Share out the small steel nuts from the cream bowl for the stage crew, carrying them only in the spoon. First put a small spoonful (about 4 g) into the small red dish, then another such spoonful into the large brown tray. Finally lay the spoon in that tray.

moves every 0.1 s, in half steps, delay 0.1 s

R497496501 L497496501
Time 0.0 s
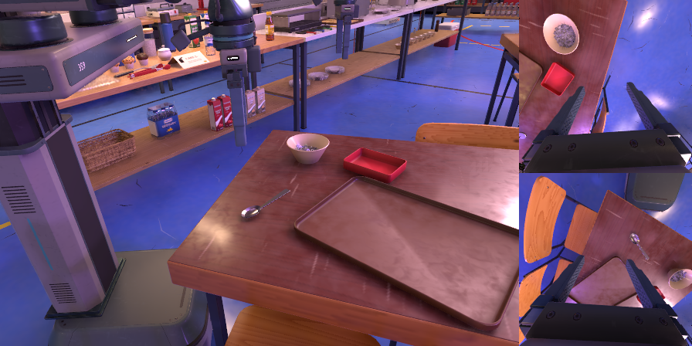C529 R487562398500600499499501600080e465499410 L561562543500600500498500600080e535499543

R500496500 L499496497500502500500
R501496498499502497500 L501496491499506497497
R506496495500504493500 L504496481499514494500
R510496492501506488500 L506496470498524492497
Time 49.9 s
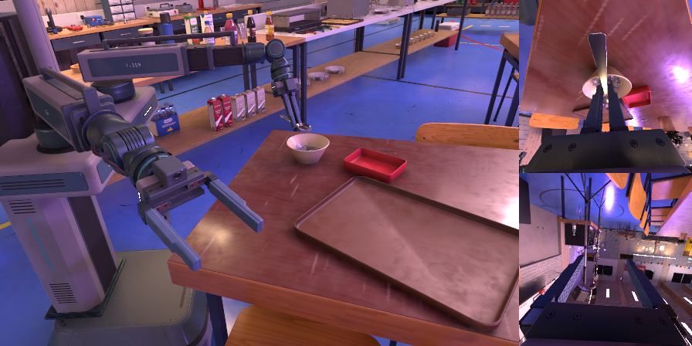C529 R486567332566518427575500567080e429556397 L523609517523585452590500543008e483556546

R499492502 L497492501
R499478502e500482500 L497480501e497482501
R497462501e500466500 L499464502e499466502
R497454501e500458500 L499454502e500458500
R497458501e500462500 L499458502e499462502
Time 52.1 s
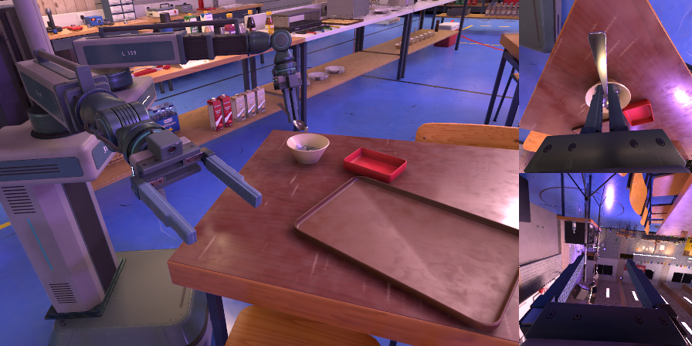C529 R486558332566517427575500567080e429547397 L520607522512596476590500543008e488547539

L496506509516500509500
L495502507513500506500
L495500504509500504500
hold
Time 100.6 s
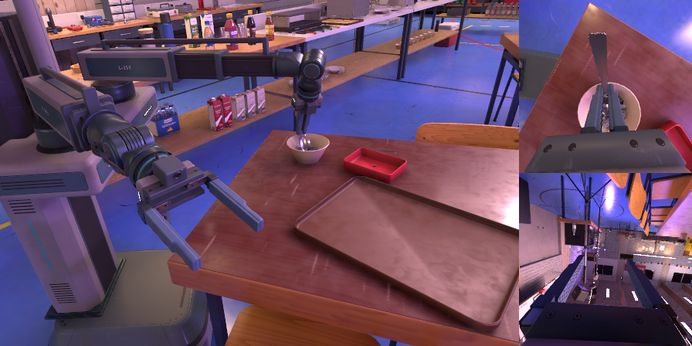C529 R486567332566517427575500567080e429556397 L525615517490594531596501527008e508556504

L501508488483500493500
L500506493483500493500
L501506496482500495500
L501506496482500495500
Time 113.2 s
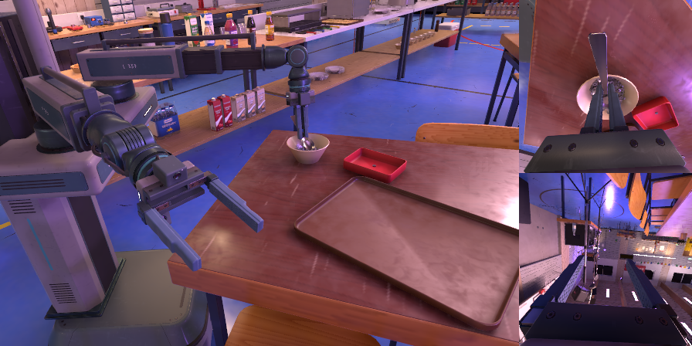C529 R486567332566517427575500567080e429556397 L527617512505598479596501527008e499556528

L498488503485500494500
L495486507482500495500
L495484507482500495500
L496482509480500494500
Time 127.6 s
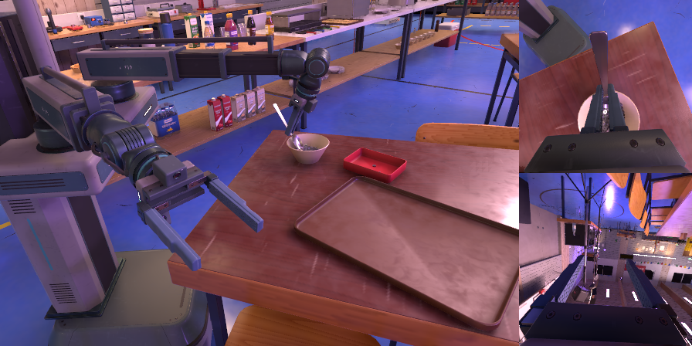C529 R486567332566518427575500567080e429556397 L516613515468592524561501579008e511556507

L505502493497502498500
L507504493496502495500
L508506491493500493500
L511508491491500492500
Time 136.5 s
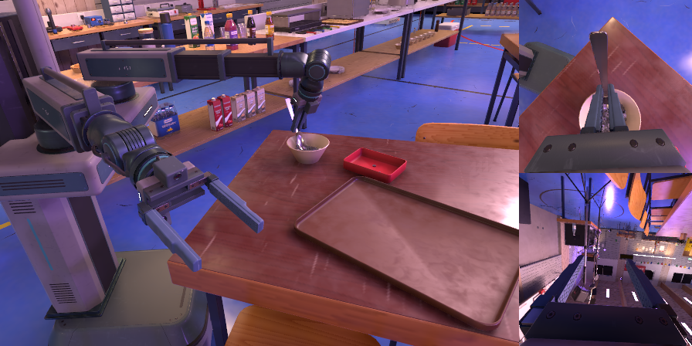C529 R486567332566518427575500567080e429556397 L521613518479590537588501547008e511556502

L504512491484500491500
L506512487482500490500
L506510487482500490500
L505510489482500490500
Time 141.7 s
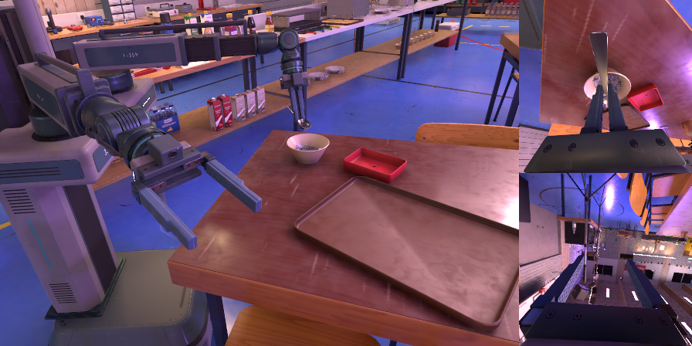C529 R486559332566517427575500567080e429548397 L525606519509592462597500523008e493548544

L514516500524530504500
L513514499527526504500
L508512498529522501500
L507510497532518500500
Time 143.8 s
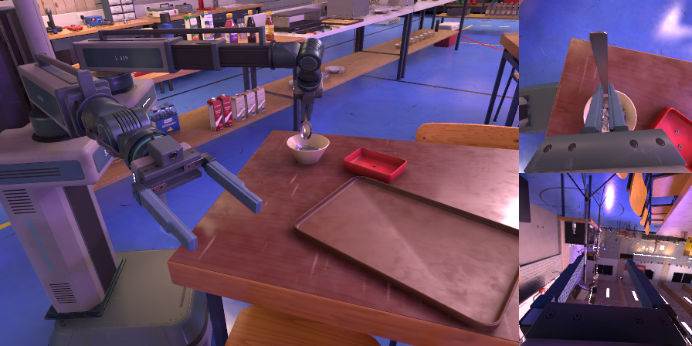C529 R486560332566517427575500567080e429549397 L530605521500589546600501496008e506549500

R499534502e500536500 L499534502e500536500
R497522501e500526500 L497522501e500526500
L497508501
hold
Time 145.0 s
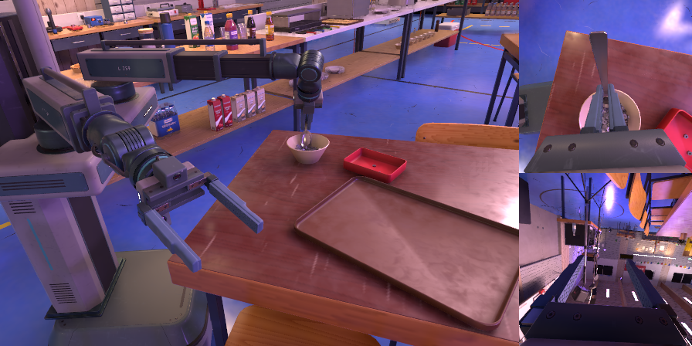C529 R486567332566518427575500567080e429556397 L530612521500589545600501496008e506556500

L500512490483500500500
L498512489483500500500
L499512487480500501500
L500510486480500501500
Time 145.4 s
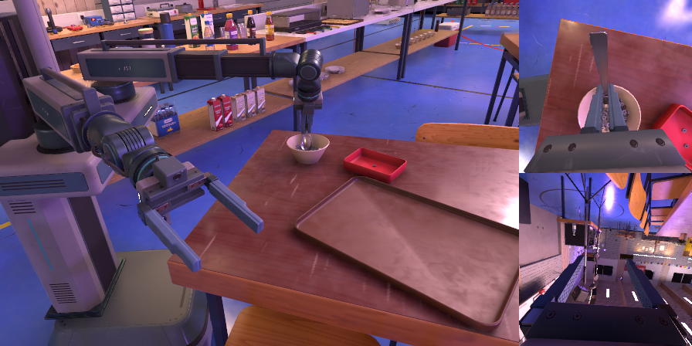C529 R486567332566517427575500567080e429556397 L530615518500594535600501496008e506556504

L498510489480500501500
L497508491481500499500
L497506493481500499500
L499504494480500501500
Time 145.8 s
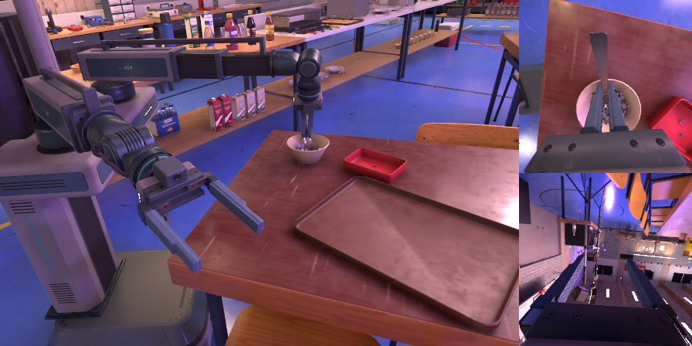C529 R486567332566517427575500567080e429556397 L530617516500598521600501496008e506556509

L499504494480500501500
L498502496481500499500
L497500498483500500500
L497498498484500501500
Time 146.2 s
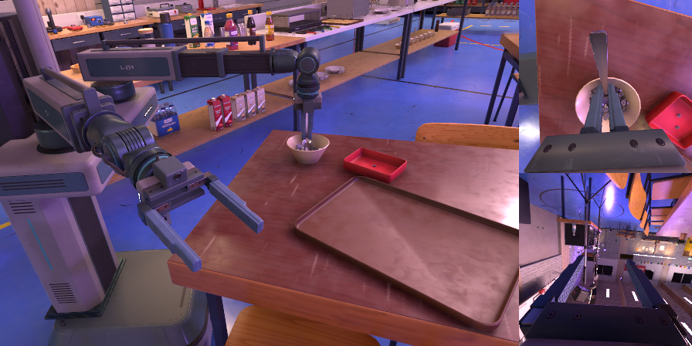C529 R486567332566517427575500567080e429556397 L530619514500600508600501496008e505556515

L498498499486500500500
L498498499486500500500
L498496499487500501500
L500496500487500501500
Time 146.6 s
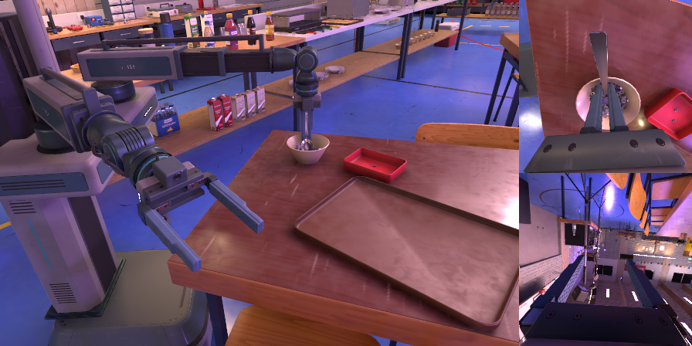C529 R486567332566517427575500567080e429556397 L529619514499600497600501496008e505556520

L500494500486500500500
L498494499486500500500
L498494499486500500500
L498492499487500501500
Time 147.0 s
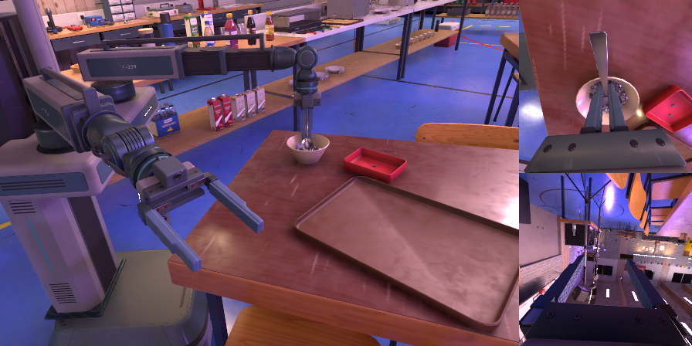C529 R486567332566517427575500567080e429556397 L530618513499599487600501496008e505556525

L498492499487500501500
L498492499486500500500
L499490502484500499500
L498488503483500500500
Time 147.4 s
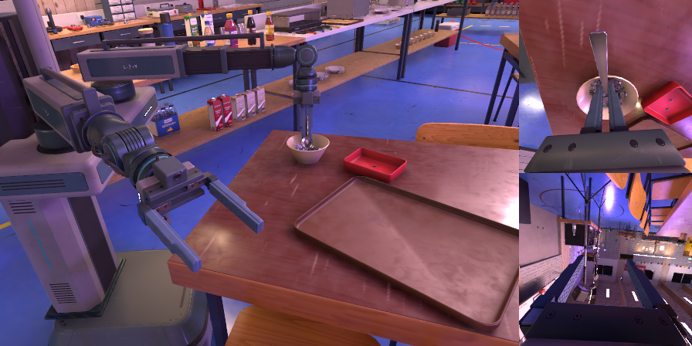C529 R486567332566517427575500567080e429556397 L530617513498597477600501496008e506556530

L498486506482500502500
L499482509480500501500
L498480510477500501500
L498478510477500501500
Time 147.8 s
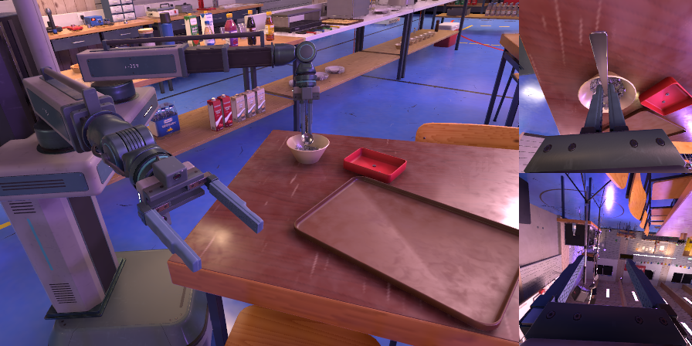C529 R486567332566517427575500567080e429556397 L530615514498593464600500496008e506556538

L498478510480500501500
L499478512481500499500
L499482509486500500500
L498488506490500500500
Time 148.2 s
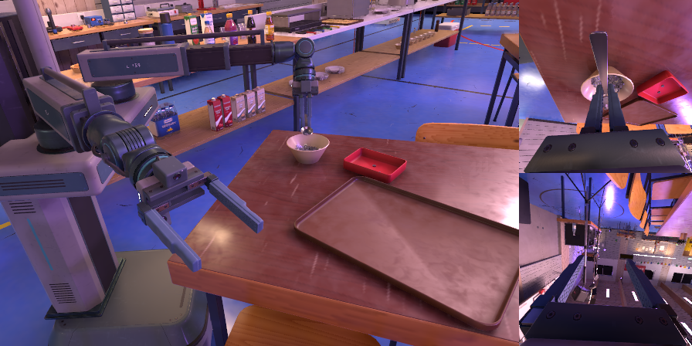C529 R486567332566517427575500567080e429556397 L530610516498587450600500496008e506556547

L499492502
hold
hold
hold
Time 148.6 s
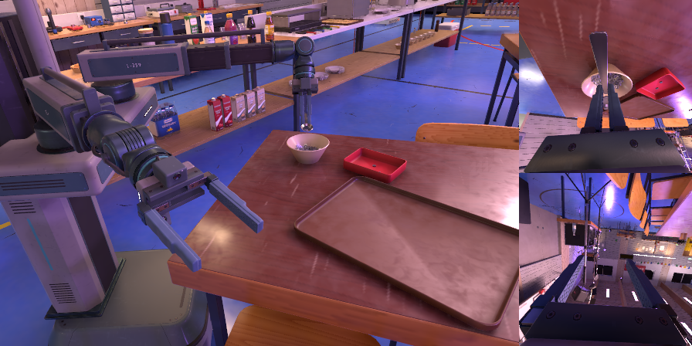C529 R486567332566517427575500567080e429556397 L530609517498584446600500496008e506556549

hold
L501498496500498500500
L502498487
L508498471500496500500
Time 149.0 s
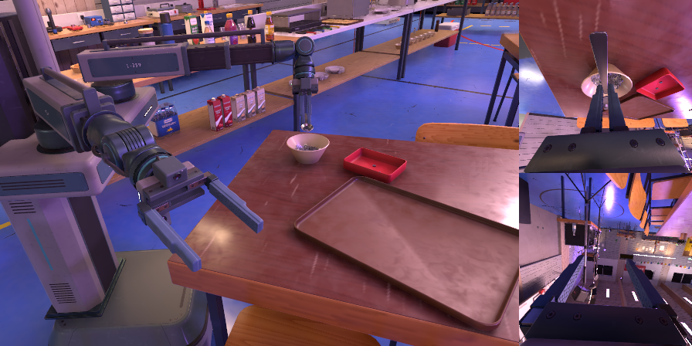C529 R486567332566517427575500567080e429556397 L530609516498584446600500496008e506556549

L512496457500494500500
L517496444498494499500
L519496433498492499500
L522498425500490500500
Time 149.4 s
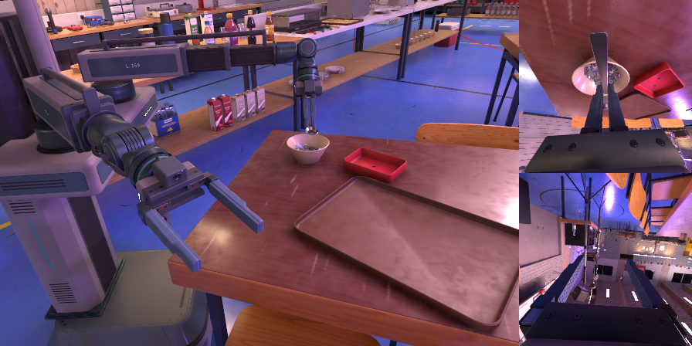C529 R486567332566517427575500567080e429556397 L533609508500584446600500500008e508556542

L524498424500490500500
L524496424498490499500
L524496424498490499500
L524496424498490499500
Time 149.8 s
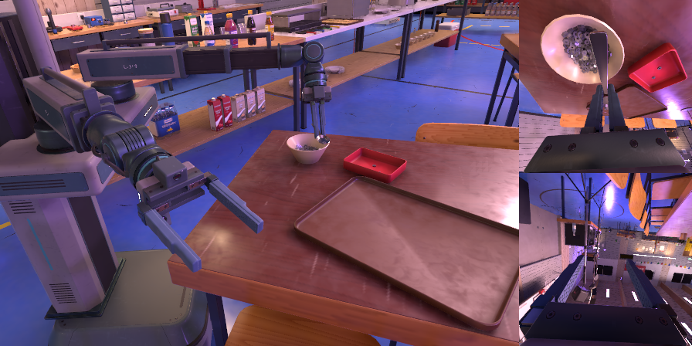C529 R486567332566518427575500567080e429556397 L538609491503584447600500507008e511556527

R499496502 L523498421500490500500
L523498421500490500500
L524496424498490499500
L524496424498490499500
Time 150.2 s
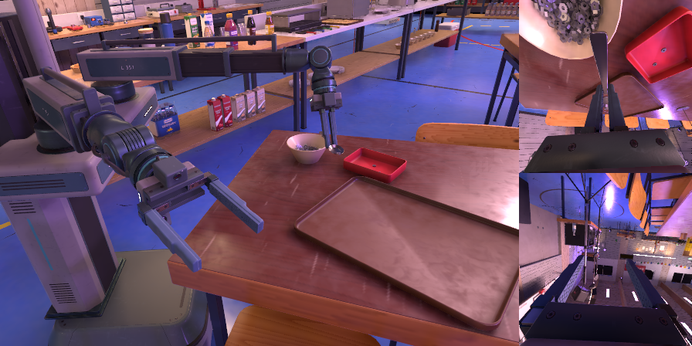C529 R486567332566517427575500567080e429556397 L543609474507585447599501514008e514556513

L524496424500490500500
L524498424500492500500
L522498425501492498500
L517502441506492499500
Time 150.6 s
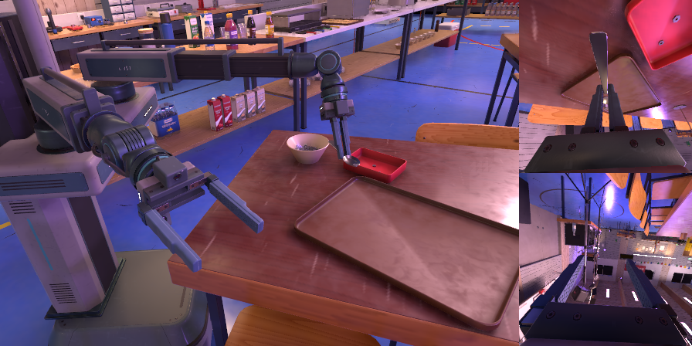C529 R486567332566517427575500567080e429556397 L549609458511585448598501521008e518556498

L511510459510494502500
L506516480517496504500
L501520496523498506500
L496520502524500507500
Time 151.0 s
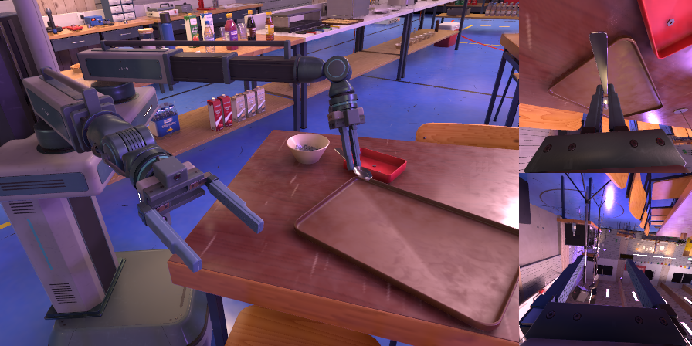C529 R486567332566517427575500567080e429556397 L552612448512589455597500526008e521556485

L498518503524500507500
L499516502524500507500
L500512500527500507500
L498510499527500507500
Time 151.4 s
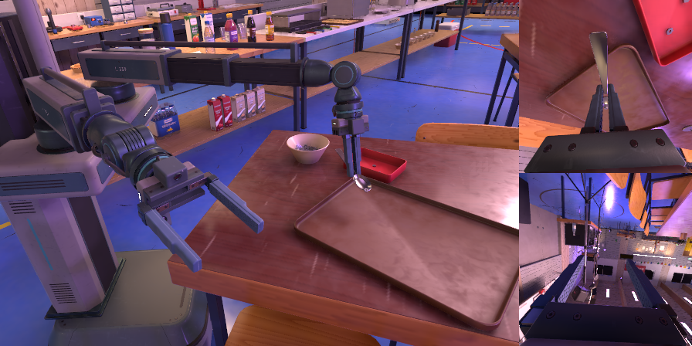C529 R486567332566517427575500567080e429556397 L552616448507596472597501526008e525556476

L498508496527500507500
L499504497529500508500
L501500496530500509500
L502496494530500509500
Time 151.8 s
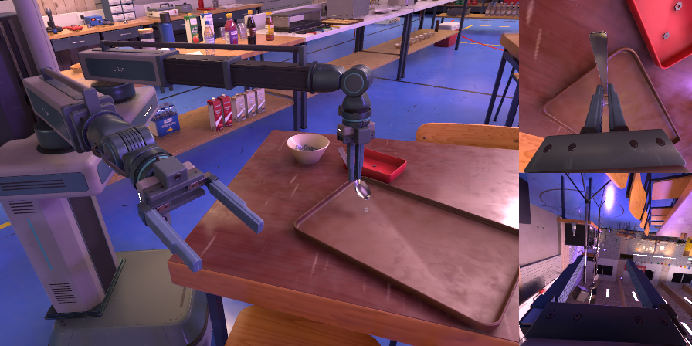C529 R486567332566517427575500567080e429556397 L552619447502600493597500526008e529556463

L500492493530500509500
L500488493530500509500
L500486493529500508500
L500484493524500507500
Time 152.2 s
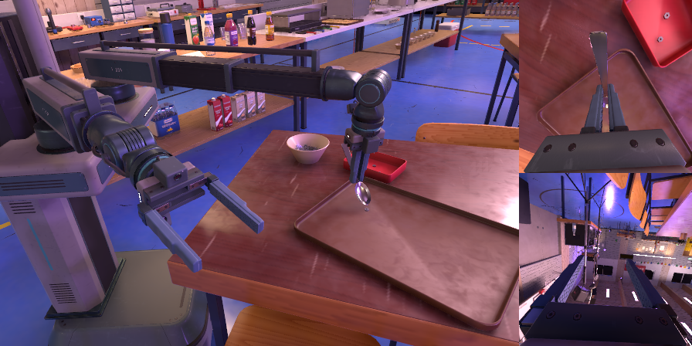C529 R486567332566517427575500567080e429556397 L553618445495599515597501526008e534556449

L501486496518500505500
L499488497512500504500
L498490499509500501500
hold
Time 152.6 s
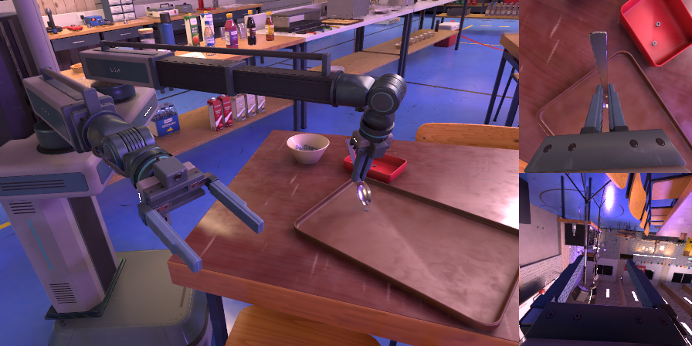C529 R486567332566517427575500567080e429556397 L553616444491595529596501526008e538556439

hold
hold
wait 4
R498492503 L501492503
R498478503e500482500 L501478503e503482499
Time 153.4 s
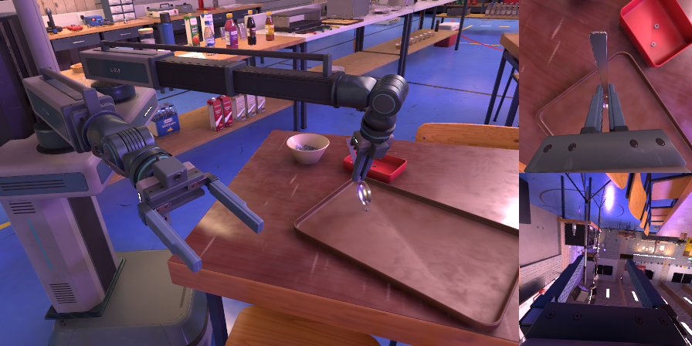C529 R486567332566517427575500567080e429556397 L553616444491595531597501526008e538556438

R499462502e500466500 L499462502e503466499
R499448502e500458500 L497448501e502458497
R496444502e500456500 L497444501e502456494
R496446502e500454500 L499446502e502454497
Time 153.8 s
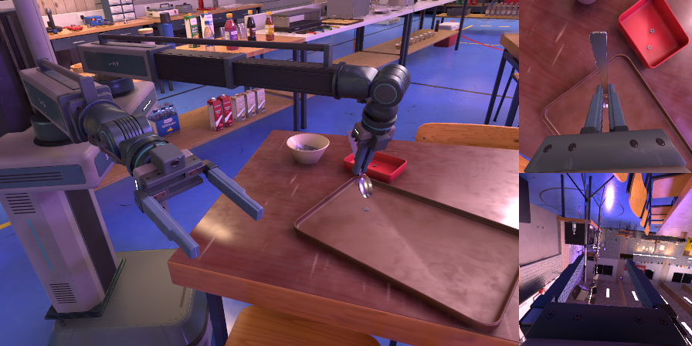C529 R486561332566517427575500567080e429550397 L553609444491594531596501526008e538550438

R499456502e501458498 L498456503e501458503
R499474502e501476498 L498472503e501476503
L499490502
hold
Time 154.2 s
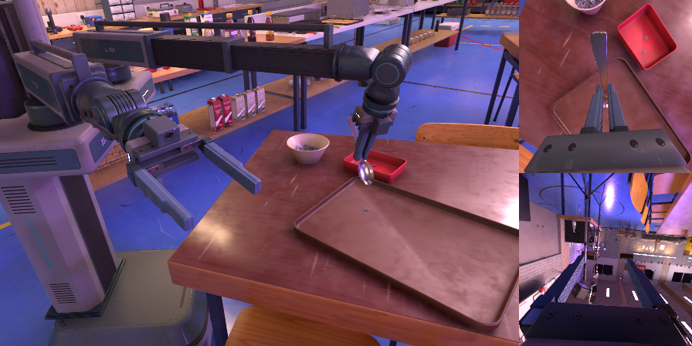C529 R486553332566517427575500567080e429541397 L553601444491595531597501526008e538541438

hold
hold
L495496511
L490496525502500501500
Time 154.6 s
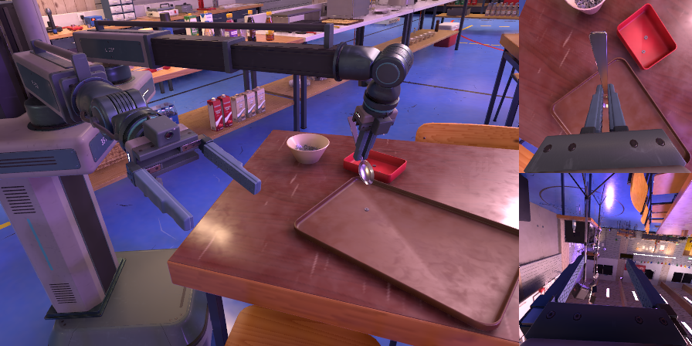C529 R486553332566518427575500567080e429542397 L553601444491595531597501526008e538542438

L481494545
L476494563504502501500
L471494577504502501500
L468494585504500501500
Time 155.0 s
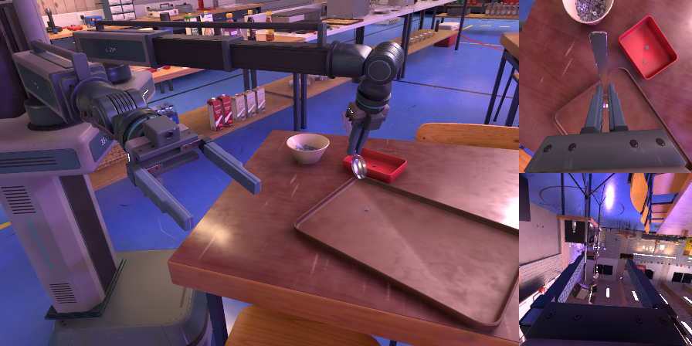C529 R486553332566517427575500567080e429542397 L550601452490594533597501526008e535542446

L467492589506500502500
L467492589
L466492591506500502500
L465492590506500502500
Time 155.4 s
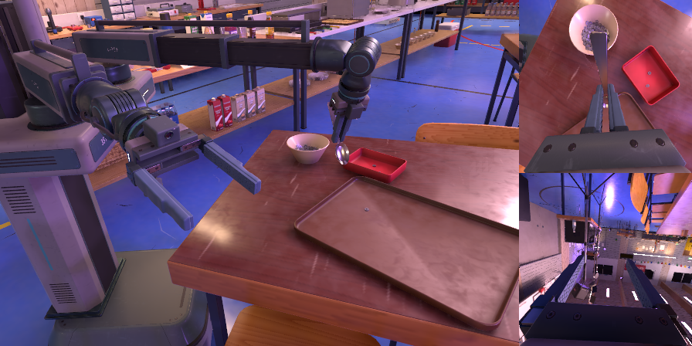C529 R486553332566518427575500567080e429542397 L544600471490593536597501525008e528542461

L465492590506500502500
L466494591504502501500
L467494589504502501500
L466492588506500502500
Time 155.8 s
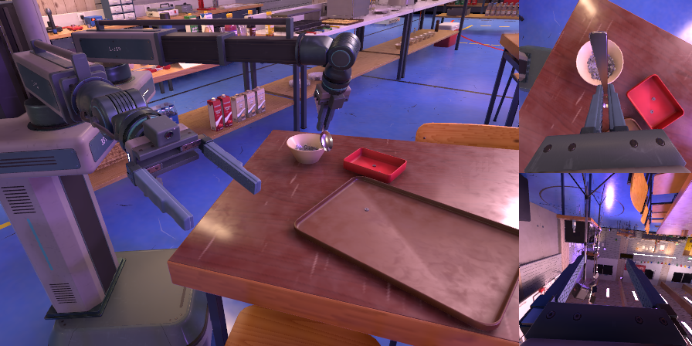C529 R486553332566517427575500567080e429542397 L536599490489591539597501525008e521542476

L466492588506500502500
L467492589506500502500
L470494582
L473494571504502501500
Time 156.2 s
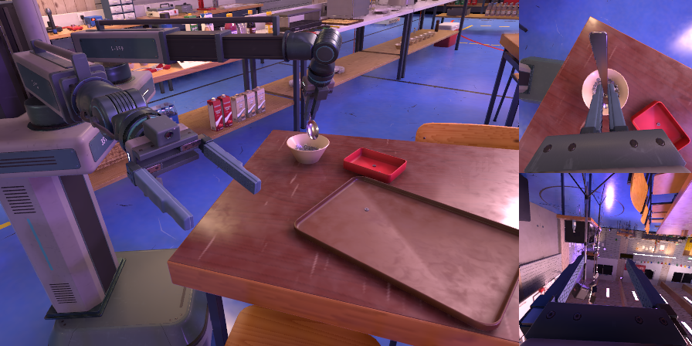C529 R486553332566517427575500567080e429542397 L530598509488590542597501525008e514542491

L479494551504502501500
L488496531
L495496514
L497498505
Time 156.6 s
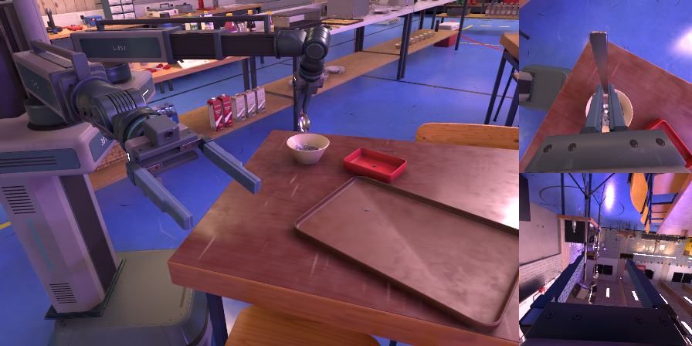C529 R486553332566517427575500567080e429542397 L526597520488589544597501524008e509542500

hold
hold
R499498502
R499508502e500512500 L499508502e501512498
R497524501e500528500 L499524502e501528498
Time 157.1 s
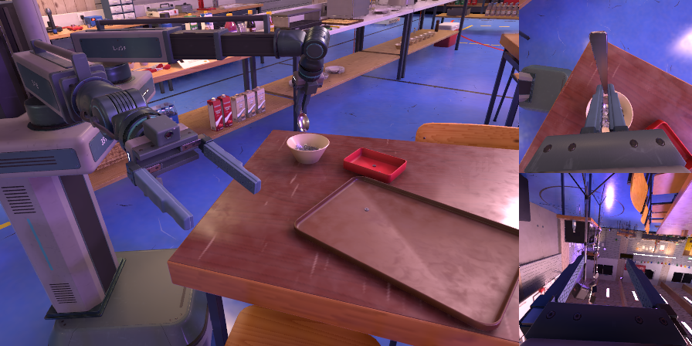C529 R486553332566518427575500567080e429542397 L525597520488589544597501524008e509542500

R497540501e500540500 L499542502e500540500
R499548502e500544500 L497548501e501544503
R498548503e500546500 L497550501e501546503
R498540503e499544502 L499542502e501544498
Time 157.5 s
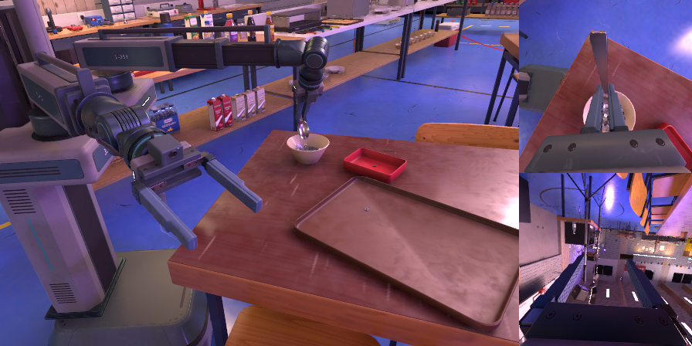C529 R486561332566518427575500567080e429549397 L525605520488589544597501524008e509549501

R497526501e500534500 L499528502e502534497
hold
hold
R498494503
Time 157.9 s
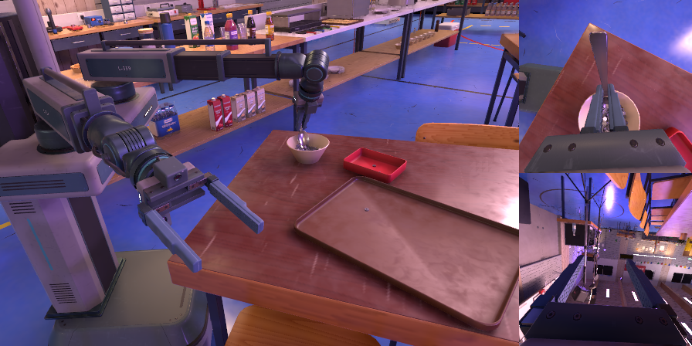C529 R486567332566517427575500567080e429556397 L525612520488589545597502524008e509556500

hold
hold
hold
L498500499498500499500
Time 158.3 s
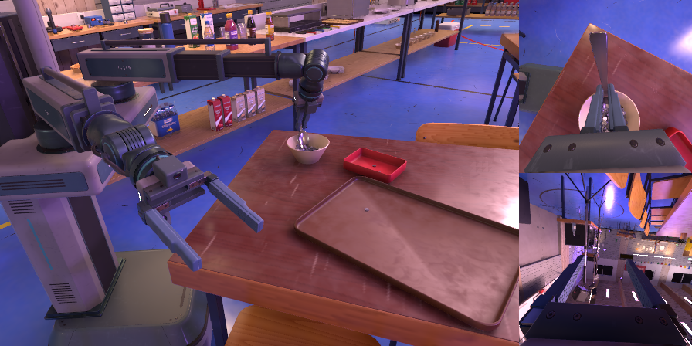C529 R486567332566517427575500567080e429556397 L525612520488589545597501524008e509556500

L499502497496500499500
L499504494494500498500
L498508492490498498500
L498510489486498495500
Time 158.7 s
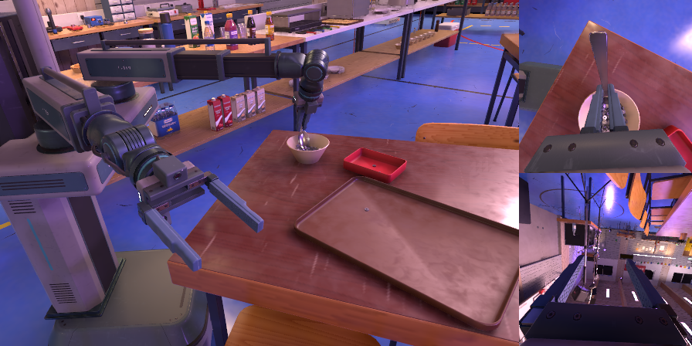C529 R486567332566517427575500567080e429556397 L525612520488590542597501524008e509556501

L501512488483500496500
L501510488483500496500
L502510487482500495500
L501510488482500495500
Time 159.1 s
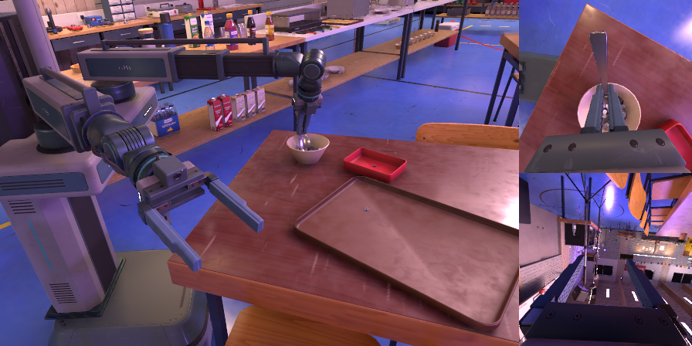C529 R486567332566517427575500567080e429556397 L526615517491594532597501524008e508556504

L502508490482500495500
L500506493482500495500
L501506496482500495500
L499504497482500495500
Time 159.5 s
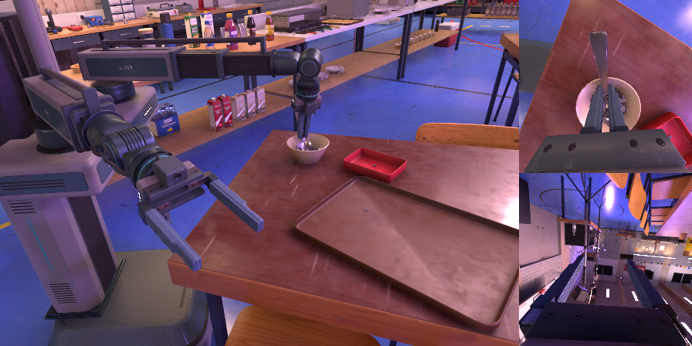C529 R486567332566517427575500567080e429556397 L526617514494598519597501524008e506556509

L501502496482500495500
L499502497483500496500
L498500499483500496500
L499498497483500496500
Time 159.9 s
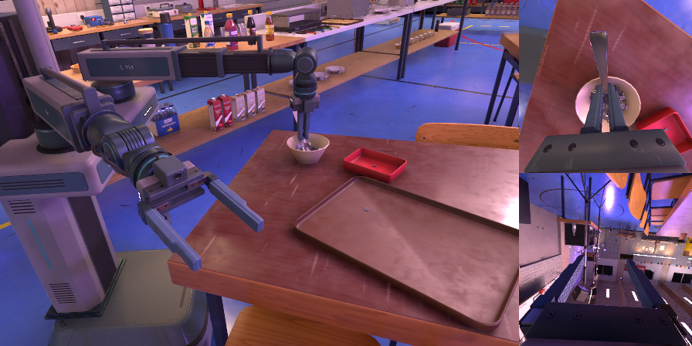C529 R486567332566517427575500567080e429556397 L527618514497600507597501524008e504556515

L498498499486500495500
L498498499488500496500
L498496499488500496500
L498496499487500498500
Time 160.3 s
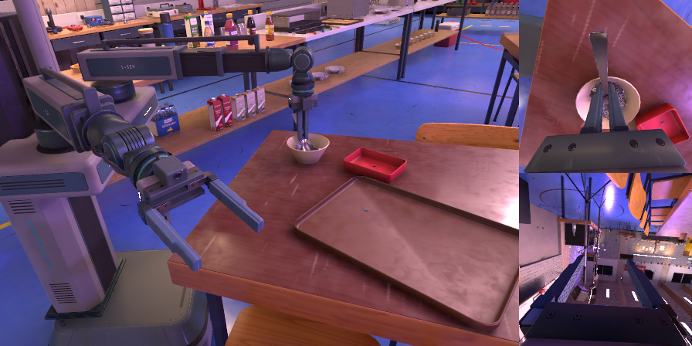C529 R486567332566517427575500567080e429556397 L527619513500600496597500524008e502556520

L498494499488500496500
L500494500488500496500
L499494497486500495500
L498494499488500496500
